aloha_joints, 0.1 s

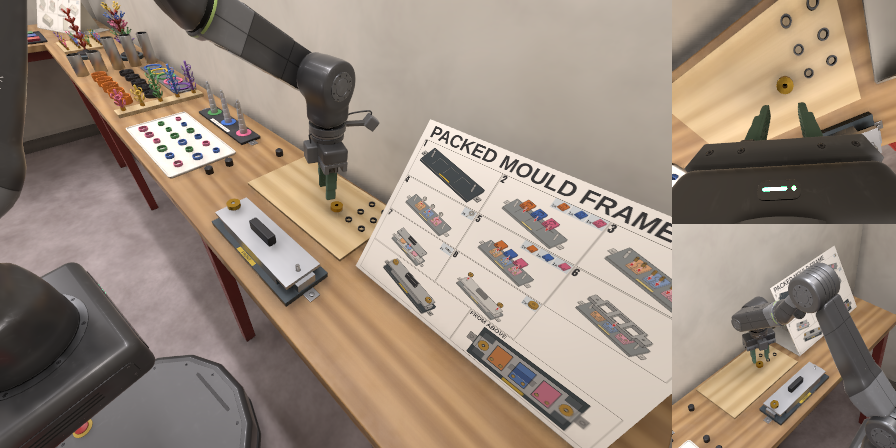R joints 7 47 77 0 56 25, 602 -132 77, -1 0 -100, -53 -85 0, 40. Torso joints 437. Camera 193 -479 482, 57 44 -69, 63 -78 2
[0.122, 0.828, 1.336, 0.001, 0.981, 0.438, 0.36, 0.437]

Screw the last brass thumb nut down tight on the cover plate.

[0.138, 0.856, 1.303, 0.000, 0.974, 0.318, 0.36, 0.437]
